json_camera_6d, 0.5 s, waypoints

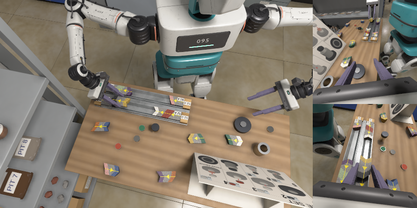R -188 -19 1050, 53 44 73, -22 90 -38, 47. L 451 10 967, -75 34 57, -12 -91 39, 68. Base. Camera 1032, -2 -39 -92
{"right": {"position": [-0.188, -0.019, 1.050], "rotation": [0.819, -0.043, -0.571, -0.219, 0.898, -0.382], "gripper": 0.047}, "left": {"position": [0.451, 0.010, 0.967], "rotation": [-0.651, -0.227, -0.724, -0.118, -0.912, 0.393], "gripper": 0.068}, "base": [0.000, 0.000, 0.000]}

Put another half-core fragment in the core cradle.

{"right": {"position": [-0.190, -0.006, 1.083], "rotation": [0.819, -0.042, -0.572, -0.221, 0.897, -0.382], "gripper": 0.035}, "left": {"position": [0.451, 0.009, 0.967], "rotation": [-0.651, -0.226, -0.725, -0.121, -0.912, 0.393], "gripper": 0.068}, "base": [0.000, 0.000, 0.000]}
